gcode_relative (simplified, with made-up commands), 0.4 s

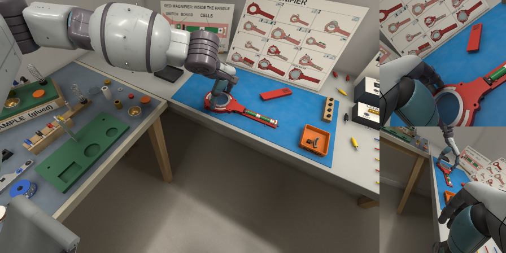R 540 -378 69, 1 20 -98, 39 90 18, 38, tips 21 29 153, 30 87 155, 6 87 154. L 694 156 36, 0 0 -100, -99 14 -1, 91, tips 23 -3 154, 30 -115 155, 6 -112 154. Base. Camera 207 34 499, 53 27 -80, 46 -89 0

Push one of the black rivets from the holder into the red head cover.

T2 G91 G1 X7.1 Y-9.9 Z15.8 A0.0 B-0.1 C-3.0 S98.6
T2 M100 (thumb) -1.3 -1.9 0.3
T2 M100 (index) 0.9 1.9 0.8
T2 M100 (middle) 0.0 5.1 0.1
